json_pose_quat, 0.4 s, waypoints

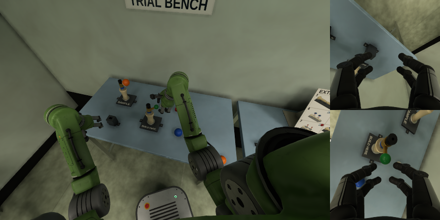R 549 -122 1033, 38 18 -91, 93 -13 36, 36, tips 18 -26 146, 18 27 147, -18 17 144, -18 -17 144. L 534 275 1000, 42 7 -91, -17 99 0, 59, tips 18 38 147, 18 -37 147, -18 -38 147, -18 38 146. Base. Head -15 52. Camera 105 -19 1573, 60 -16 -79, -26 -97 0
{"right": {"position": [0.549, -0.122, 1.033], "rotation": [0.062, 0.722, 0.658, 0.204], "gripper": 0.036, "thumb": [0.018, -0.026, 0.146], "index": [0.018, 0.027, 0.147], "middle": [-0.018, 0.017, 0.144], "ring": [-0.018, -0.017, 0.144]}, "left": {"position": [0.534, 0.275, 1.000], "rotation": [0.217, -0.084, 0.972, 0.016], "gripper": 0.059, "thumb": [0.018, 0.038, 0.147], "index": [0.018, -0.037, 0.147], "middle": [-0.018, -0.038, 0.147], "ring": [-0.018, 0.038, 0.146]}, "base": [0.000, 0.000, 0.000], "head": [-0.262, 0.905]}

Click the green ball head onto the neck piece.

{"right": {"position": [0.548, -0.123, 1.034], "gripper": 0.040, "thumb": [0.019, -0.027, 0.146], "index": [0.018, 0.027, 0.146], "middle": [-0.018, 0.026, 0.146], "ring": [-0.018, -0.026, 0.146]}, "left": {"thumb": [0.018, 0.037, 0.147], "index": [0.018, -0.038, 0.147], "ring": [-0.018, 0.037, 0.147]}, "head": [-0.260, 0.904]}
